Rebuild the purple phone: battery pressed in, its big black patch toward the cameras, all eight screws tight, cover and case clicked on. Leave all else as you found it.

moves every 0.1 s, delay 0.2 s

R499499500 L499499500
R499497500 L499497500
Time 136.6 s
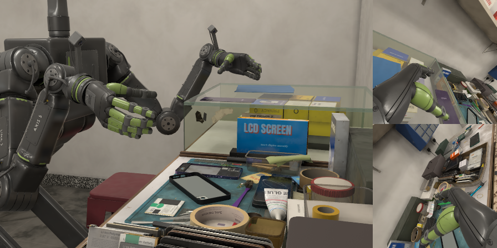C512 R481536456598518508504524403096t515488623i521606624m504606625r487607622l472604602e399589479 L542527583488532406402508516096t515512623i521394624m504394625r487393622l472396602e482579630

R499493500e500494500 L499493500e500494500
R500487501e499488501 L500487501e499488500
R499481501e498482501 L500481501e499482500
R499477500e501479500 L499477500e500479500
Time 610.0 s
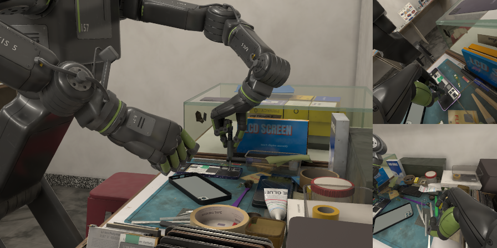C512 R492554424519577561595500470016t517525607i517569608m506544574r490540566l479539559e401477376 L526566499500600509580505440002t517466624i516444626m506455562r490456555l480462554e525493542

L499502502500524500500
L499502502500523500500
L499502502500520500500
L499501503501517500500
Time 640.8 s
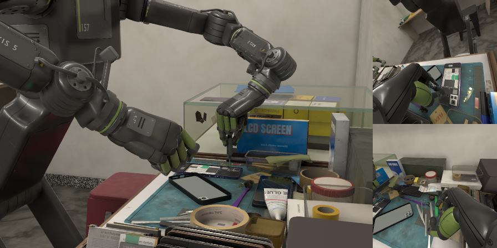C512 R492554424519577561595500470016t517525607i517569608m506544574r490540566l479539559e401477376 L526565499493600506595505531002t517466624i516444626m506455562r490456555l480462554e525496564

L499504501
L499502501
L499501501
L500501501
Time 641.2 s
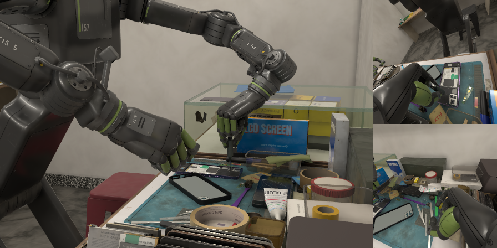C512 R492554424519577561595500470016t517525607i517569608m506544574r490540566l479539559e401477376 L526566499493600506595505530002t517466624i516444626m506455562r490456555l480462554e525496564

L500502501
L499502502
L499502502
hold
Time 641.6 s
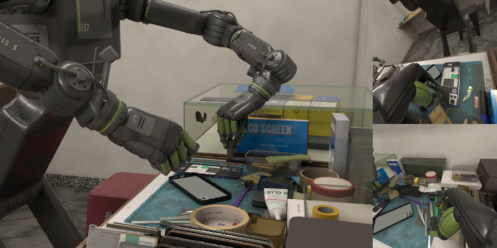C512 R492554424519577561595500470016t517525607i517569608m506544574r490540566l479539559e401477376 L526566499493600506595505530002t517466624i516444626m506455562r490456555l480462554e525497564

hold
L499502502500506500500
L499502502500512500500
L499502501500517500500
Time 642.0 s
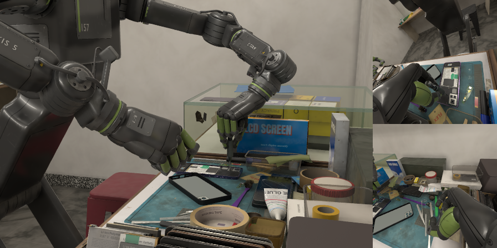C512 R492554424519577561595500470016t517525607i517569608m506544574r490540566l479539559e401477376 L526566499493600506596505527002t517466624i516444626m506455562r490456555l480462554e525497563

L498502501500520500500
L498502502500521500500
L499502502500521500500
L499502502501521500500
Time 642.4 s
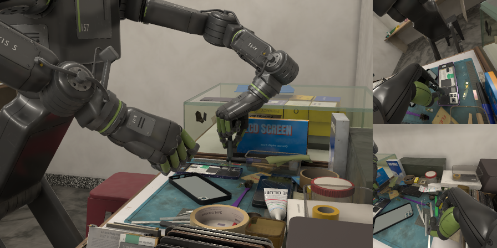C512 R492554424519577561595500470016t517525607i517569608m506544574r490540566l479539559e401477376 L526566499494600507600505504002t517466624i516444626m506455562r490456555l480462554e525496558

L499502502501521500500
L499502502500521500500
L499502502500521500500
L498502502500521500500
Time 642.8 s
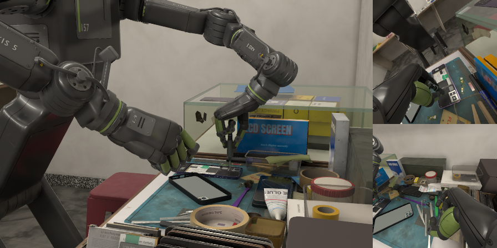C512 R492554424519577561595500470016t517525607i517569608m506544574r490540566l479539559e401477376 L526566499497600509597505474002t517466624i516444626m506455562r490456555l480462554e525496550

L498502501500520500500
L499502502500521500500
L499502501500521500500
L499502502500518500500
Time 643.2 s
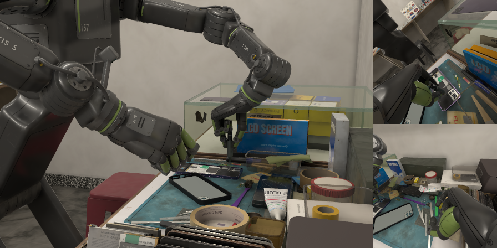C512 R492554424519577561595500470016t517525607i517569608m506544574r490540566l479539559e401477376 L526566500500600509585505447002t517466624i516444626m506455562r490456555l480462554e525495545

L499502501500515500500
L499502502500509500500
hold
hold
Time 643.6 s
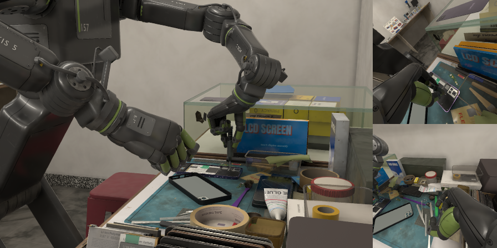C512 R492554424519577561595500470016t517525607i517569608m506544574r490540566l479539559e401477376 L526566500502600509569505428002t517466624i516444626m506455562r490456555l480462554e524493541

hold
hold
hold
hold
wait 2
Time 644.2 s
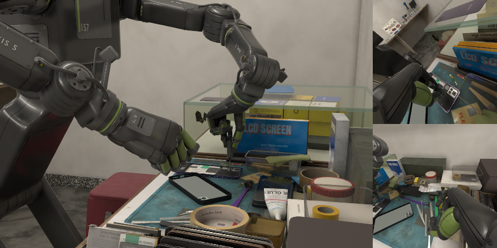C512 R492554424519577561595500470016t517525607i517569608m506544574r490540566l479539559e401477376 L526566500502600509568505427002t517466624i516444626m506455562r490456555l480462554e524493541

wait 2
L499502501500507500500
L499503501500514500500
L499502501499518500500
L499502502499521500500
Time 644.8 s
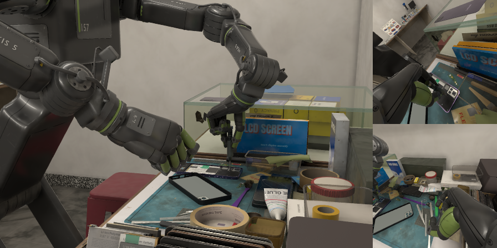C512 R492554424519577561595500470016t517525607i517569608m506544574r490540566l479539559e401477376 L526567500503600510563506423002t517466624i516444626m506455562r490456555l480462554e524493540

L499503502500522500500
L499502502500522500500
L499502502500520500500
L499502501500516501500
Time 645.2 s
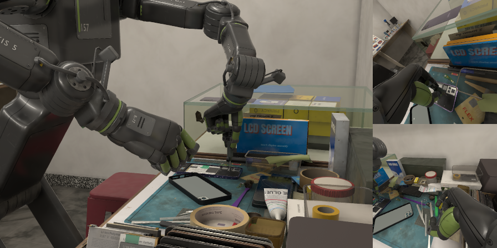C512 R492554424519577561595500470016t517525607i517569608m506544574r490540566l479539559e401477376 L526567500505600508541505409002t517466624i516444626m506455562r490456555l480462554e524491539

L499502501500510501500
hold
hold
hold
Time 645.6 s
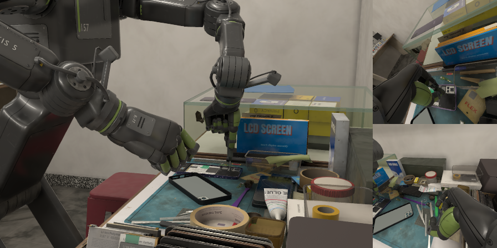C512 R492554424519577561595500470016t517525607i517569608m506544574r490540566l479539559e401477376 L526567500506600507520505402002t517466624i516444626m506455562r490456555l480462554e524489538

hold
hold
hold
hold
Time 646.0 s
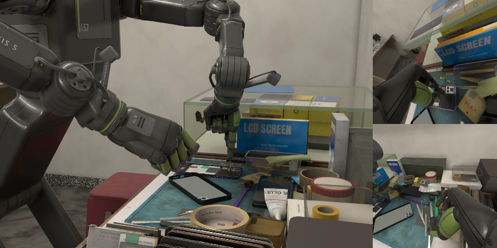C512 R492554424519577561595500470016t517525607i517569608m506544574r490540566l479539559e401477376 L526567500507600507519505402002t517466624i516444626m506455562r490456555l480462554e524489538

hold
hold
L498503501500501500500
L498503501500506500500
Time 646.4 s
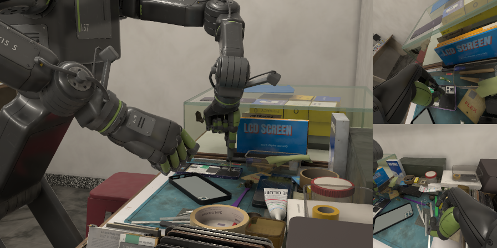C512 R492554424519577561595500470016t517525607i517569608m506544574r490540566l479539559e401477376 L526567500507600507519505402002t517466624i516444626m506455562r490456555l480462554e524489538

L498502502500513500500
L499502502499518500500
L499503502499521500500
L499503502500522500500
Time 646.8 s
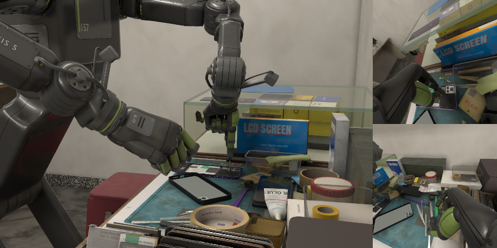C512 R492554424519577561595500470016t517525607i517569608m506544574r490540566l479539559e401477376 L526567500508600506506506400002t517466624i516444626m506455562r490456555l480462554e524488538

L499502502500522501500
L499502502500520501500
L500503502500517500500
L499502501500510500500
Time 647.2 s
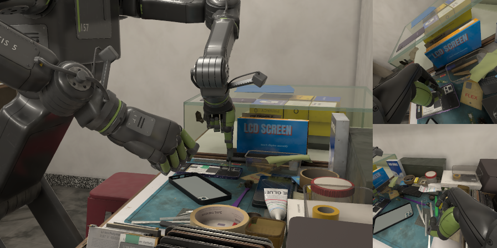C512 R492554424519577561595500470016t517525607i517569608m506544574r490540566l479539559e401477376 L526567500509600503479505402002t517466624i516444626m506455562r490456555l480462554e525485539

L499502502
hold
hold
hold
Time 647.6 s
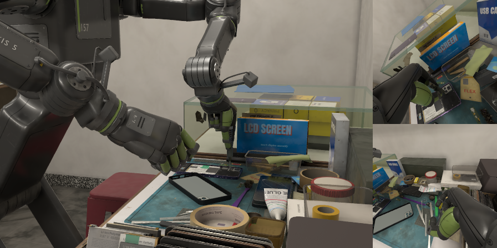C512 R492554424519577561595500470016t517525607i517569608m506544574r490540566l479539559e401477376 L526567501509600502464505407002t517466624i516444626m506455562r490456555l480462554e525484539

L499500501
L499498501
L499496501
L499494501500501500500
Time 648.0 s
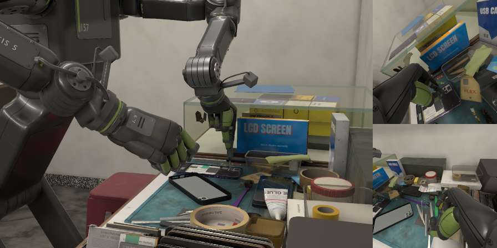C512 R492554424519577561595500470016t517525607i517569608m506544574r490540566l479539559e401477376 L526566501509600502464505407002t517466624i516444626m506455562r490456555l480462554e525483539

L500494502500503500500
L500496502500505500500
L499497501500506500500
L499497501500506500500
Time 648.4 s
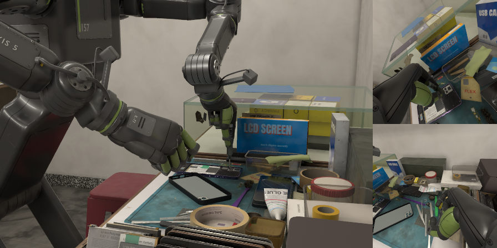C512 R492554424519577561595500470016t517525607i517569608m506544574r490540566l479539559e401477376 L526565501509600502462505408002t517466624i516444626m506455562r490456555l480462554e525482539

L500498501500507500500
L500500501500507500500
L500501501500506500500
L500501501499506500500
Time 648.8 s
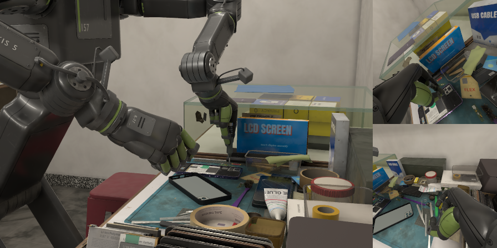C512 R492554424519577561595500470016t517525607i517569608m506544574r490540566l479539559e401477376 L526564501509600501452505412002t517466624i516444626m506455562r490456555l480462554e526481540

hold
hold
hold
L499501501
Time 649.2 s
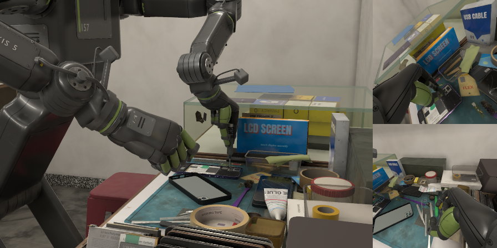C512 R492554424519577561595500470016t517525607i517569608m506544574r490540566l479539559e401477376 L526565501509600500447505416002t517466624i516444626m506455562r490456555l480462554e526480541

L499502501501500500500
L499503501
L499502501
L500501501
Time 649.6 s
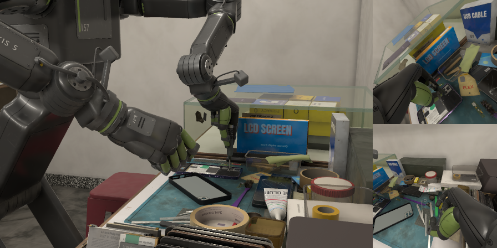C512 R492554424519577561595500470016t517525607i517569608m506544574r490540566l479539559e401477376 L526566501509600501447506416002t517466624i516444626m506455562r490456555l480462554e526481540

L500501501
hold
L499501501
hold
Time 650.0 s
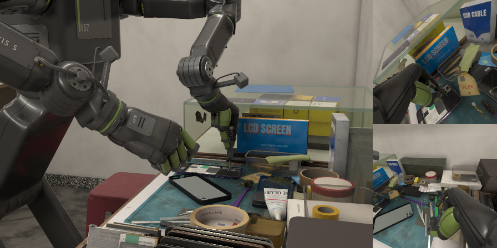C512 R492554424519577561595500470016t517525607i517569608m506544574r490540566l479539559e401477376 L526566501509600501447506416002t517466624i516444626m506455562r490456555l480462554e526481540

hold
L499502502500506500500
L499502503500513500500
L500502503499518500500
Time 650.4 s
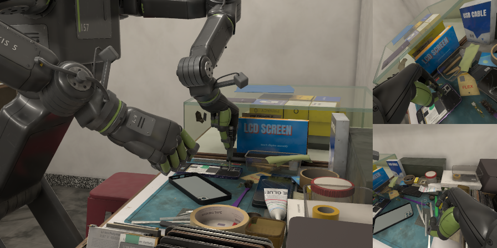C512 R492554424519577561595500470016t517525607i517569608m506544574r490540566l479539559e401477376 L526567501509600501446506416002t517466624i516444626m506455562r490456555l480462554e526481540

L500502502500521500500e502498509
L500502502500520500500e503503513
L499502502500516500500e502508514
L499502502500509501500
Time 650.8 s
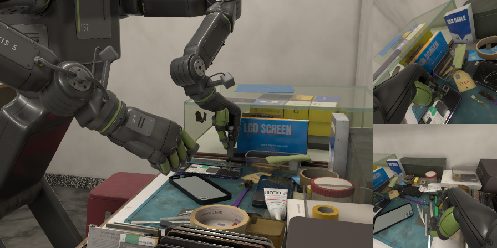C512 R492554424519577561595500470016t517525607i517569608m506544574r490540566l479539559e401477376 L527567501509600498425506434002t517466624i516444626m506455562r490456555l480462554e526479542

hold
L499502501500501500500
hold
hold
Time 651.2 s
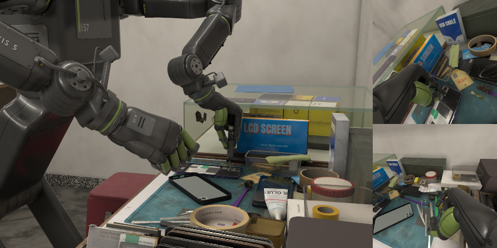C512 R492554424519577561595500470016t517525607i517569608m506544574r490540566l479539559e401477376 L527567501509600497418505442002t517466624i516444626m506455562r490456555l480462554e527481546

L499502502500506500500
L499502502500513500500
L499502502500518500500
L500502502500521501500
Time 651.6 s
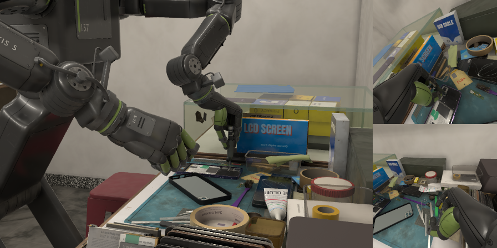C512 R492554424519577561595500470016t517525607i517569608m506544574r490540566l479539559e401477376 L527567501509600496414506450002t517466624i516444626m506455562r490456555l480462554e527480547

L500502502500520501500
L499502502500516500500
L499502502500509500500
hold
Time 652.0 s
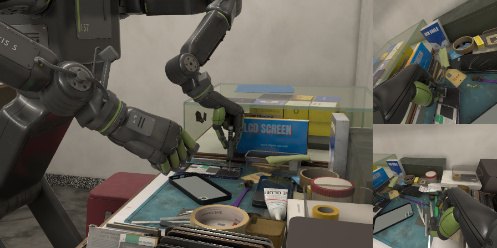C512 R492554424519577561595500470016t517525607i517569608m506544574r490540566l479539559e401477376 L527567501507600494403506475002t517466624i516444626m506455562r490456555l480462554e528476551

hold
hold
hold
hold
hold
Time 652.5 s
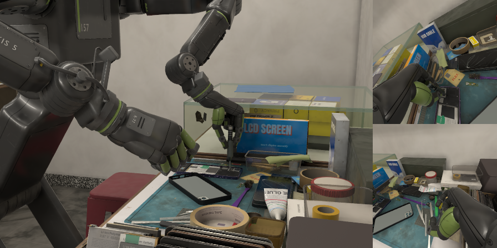C512 R492554424519577561595500470016t517525607i517569608m506544574r490540566l479539559e401477376 L527567501507600494403506478002t517466624i516444626m506455562r490456555l480462554e528475552

hold
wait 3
L499500502
L499497502
L499495501
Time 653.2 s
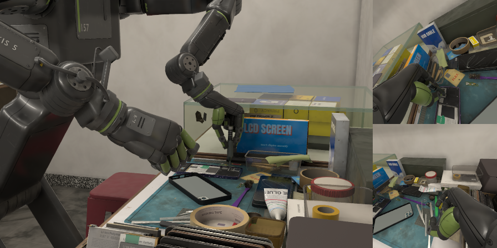C512 R492554424519577561595500470016t517525607i517569608m506544574r490540566l479539559e401477376 L527567501507600494403505478002t517466624i516444626m506455562r490456555l480462554e528475552

L500493501
L499494501500493500500
L499496501500485500500
L499498501500476500500
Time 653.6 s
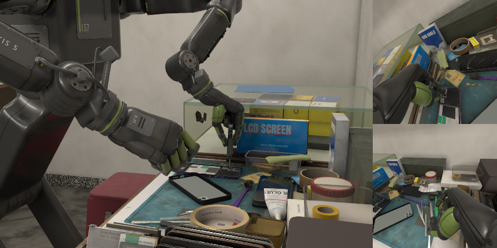C512 R492554424519577561595500470016t517525607i517569608m506544574r490540566l479539559e401477376 L527565501507600494403505477002t517466624i516444626m506455562r490456555l480462554e528474552

L499498500500469500500
L498500500500465500500
L498501500500466500500
L498501501500473500500
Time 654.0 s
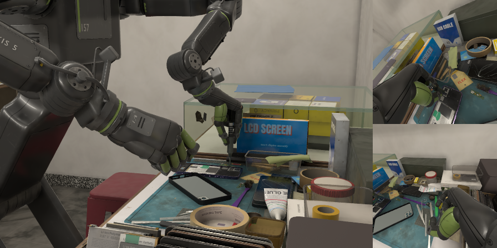C512 R492554424519577561595500470016t517525607i517569608m506544574r490540566l479539559e401477376 L527564501509600498423505436002t517466624i516444626m506455562r490456555l480462554e527480546

L499501501500480500500
L499500501500489500500
hold
hold
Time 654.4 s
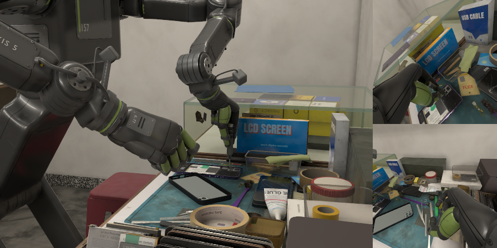C512 R492554424519577561595500470016t517525607i517569608m506544574r490540566l479539559e401477376 L526565501509600501447505415002t517466624i516444626m506455562r490456555l480462554e526485543

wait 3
L500500501
hold
hold
L500499501
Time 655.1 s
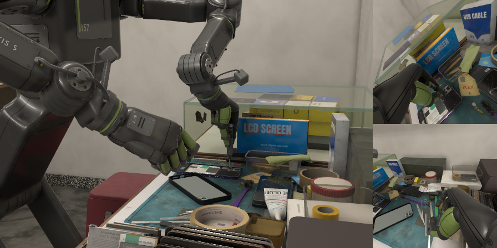C512 R492554424519577561595500470016t517525607i517569608m506544574r490540566l479539559e401477376 L526565501509600501447505416002t517466624i516444626m506455562r490456555l480462554e526485543

hold
L500499501500499500500
L499499501500493500500
L498499501500484500500
L497498501500474500500
L496498501500466499500e497503489
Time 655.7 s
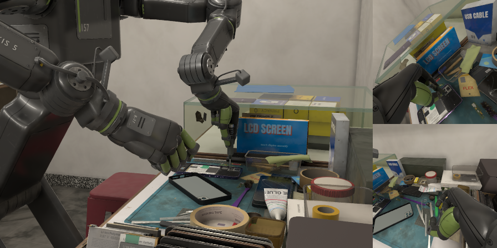C512 R492554424519577561595500470016t517525607i517569608m506544574r490540566l479539559e401477376 L526565501509600501450505413002t517466624i516444626m506455562r490456555l480462554e526485542

L495498501500457500500e498500490
L495497501500450500500e498499492
L495498501500446500500e499506501
L496498500499446500500e501510509
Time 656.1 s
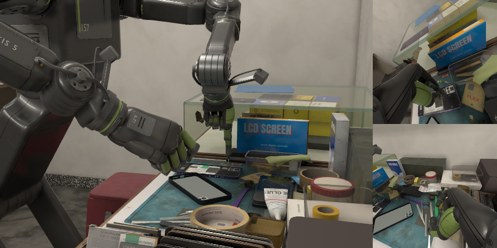C512 R492555424519577561595500470016t517525607i517569608m506544574r490540566l479539559e400478376 L525565501507600506507506400002t517466624i516444626m506455562r490456555l480462554e525487539

L496500502499446500500
L495499502500446500500
L496499502500446500500
L496500501500447500500
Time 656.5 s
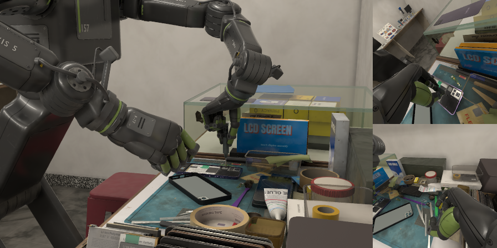C512 R492555424519577561595500470016t517525607i517569608m506544574r490540566l479539559e400478376 L523564500501600509570505429002t517466624i516444626m506455562r490456555l480462554e525491543

L497500502500453500500
L497500502499461500500
L498500502499471499500
L498500502500479500500
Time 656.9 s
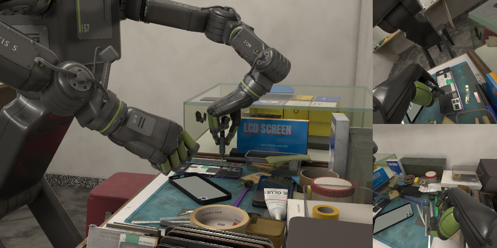C512 R492554424519577561595500470016t517525607i517569608m506544574r490540566l479539559e400478376 L521565501494599508600506498002t517466624i516444626m506455562r490456555l480462554e526494558

L499499501500489500500
hold
hold
hold
